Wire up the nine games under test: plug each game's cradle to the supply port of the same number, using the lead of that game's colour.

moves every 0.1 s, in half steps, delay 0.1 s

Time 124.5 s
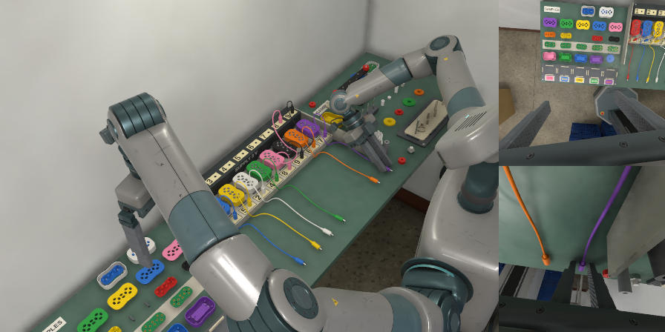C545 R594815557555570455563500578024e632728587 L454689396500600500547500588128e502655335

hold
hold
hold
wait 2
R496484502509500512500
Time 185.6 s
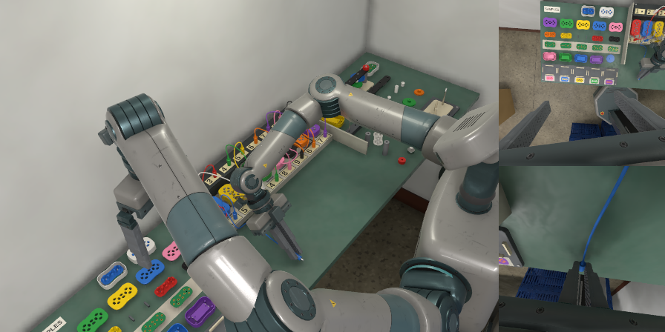C545 R514809470547582466562497579011e542729547 L453689396500600500547500588128e502655335

R426404539530506530500e500388480
R409406547530506530500e496396469
R401412551530506530500e495408464
R396422555530504530500
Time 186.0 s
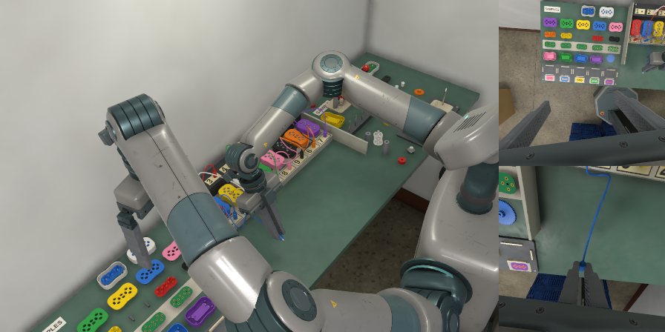C545 R498791478527595482566495575011e543705543 L453689396500600500547500588128e502655335

R392430557532504531500
R387438560532506531500
R386446562530506533500
R383454565530506533500e483464452
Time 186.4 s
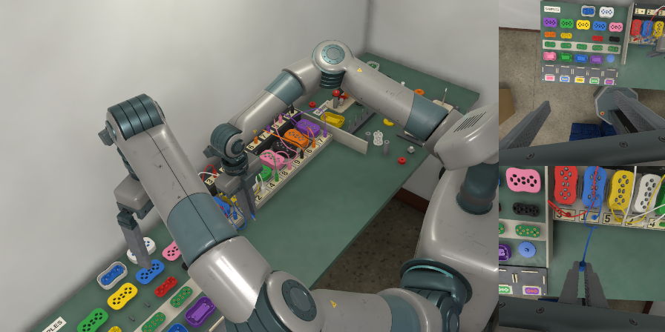C545 R478780488509600500569494572011e541695536 L453689396500600500547500588128e502655335

R382462567530506533500e480472450
R381470568530506533500e475484446
R380480570530504533500
R379492574532504531500
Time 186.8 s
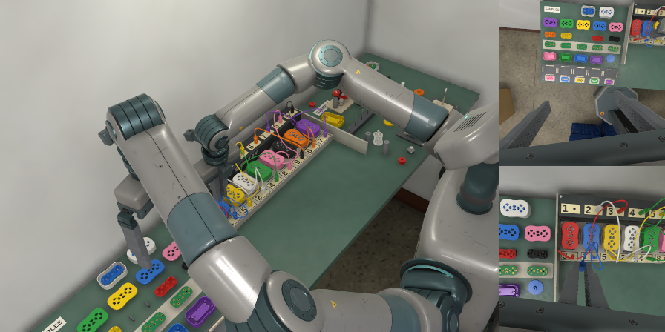C545 R460774498493599515573494569011e539691529 L453689396500600500547500588128e502655335

R381506575532504531500
R390534573530506533500
R405560566532506534500
R435578546532504534500
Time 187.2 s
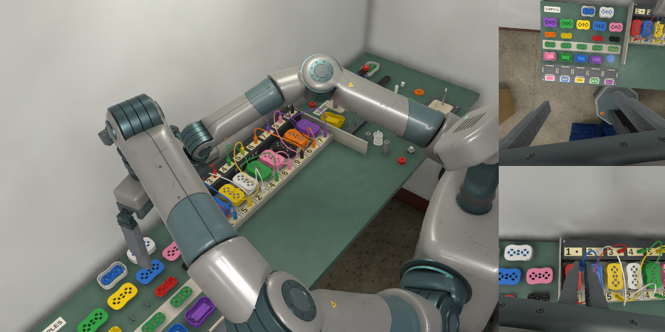C545 R437778512475590536576496564011e532697520 L453689396500600500547500588128e502656335

R465584526532504531500
R487572510532504531500e482546484
R500556503528504529500e483550490
R503530500519502522500e488538496
